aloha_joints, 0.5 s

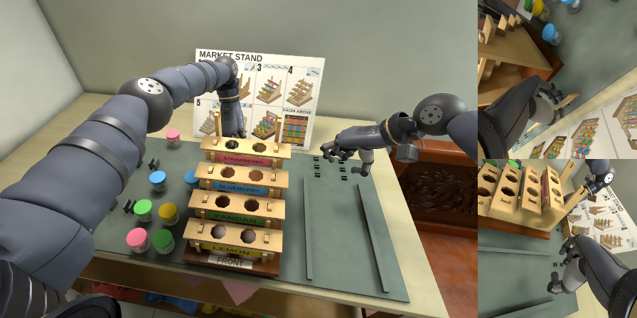R joints 86 34 -89 84 104 -55 -30, 581 -59 939, 0 0 -100, 26 97 0, 26, tips 16 19 107, 16 75 108, 6 43 74, -10 40 66, -21 39 60. L joints 88 19 -118 27 -49 92 10, 661 262 862, 35 -17 -92, 93 21 31, 13, tips 14 -33 124, 24 -61 125, 6 -61 125, -10 -40 66, -22 -39 59. Torso joints 661. Base. Head 22 46. Camera 125 31 1374, 64 26 -72, 38 -93 0
[1.543, 0.324, -2.053, 0.468, -0.848, 1.599, 0.177, 0.13, 0.014, -0.033, 0.124, 0.024, -0.061, 0.125, 0.006, -0.061, 0.125, -0.010, -0.040, 0.066, -0.022, -0.039, 0.059, 1.504, 0.585, -1.551, 1.469, 1.820, -0.968, -0.525, 0.27, 0.016, 0.019, 0.107, 0.016, 0.075, 0.108, 0.006, 0.043, 0.074, -0.010, 0.040, 0.066, -0.021, 0.039, 0.060, 0.661, 0.000, 0.000, 0.000, 0.385, 0.803]

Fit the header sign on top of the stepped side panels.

[1.543, 0.325, -2.053, 0.468, -0.849, 1.599, 0.176, 0.03, 0.015, -0.037, 0.124, 0.024, -0.054, 0.126, 0.006, -0.056, 0.125, -0.010, -0.040, 0.066, -0.021, -0.039, 0.059, 1.504, 0.585, -1.551, 1.469, 1.820, -0.968, -0.525, 0.27, 0.016, 0.019, 0.107, 0.016, 0.075, 0.108, 0.006, 0.043, 0.074, -0.010, 0.040, 0.066, -0.021, 0.039, 0.060, 0.661, 0.000, 0.000, 0.000, 0.384, 0.803]
